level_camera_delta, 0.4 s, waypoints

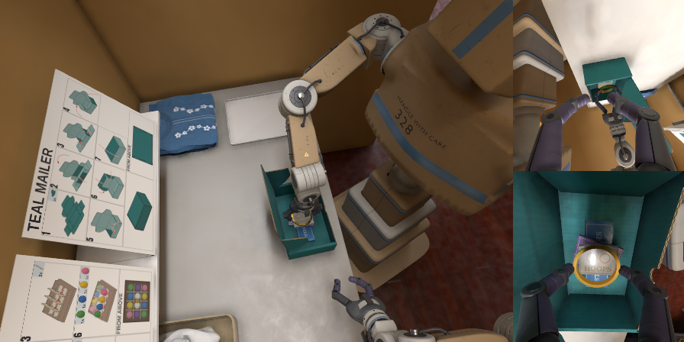R 68 1066 369, 1 100 1, 98 -1 20, 67, tips 0 -45 146, 0 39 146. L 167 964 134, -25 70 67, -97 -17 -19, 26, tips 0 21 146, 0 -21 147. Base. Camera 1942, -8 89 46, 100 9 0

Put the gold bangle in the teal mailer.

R498515502499500501486t500514499i500480497 L500500500t500500500i500500500 B500500500
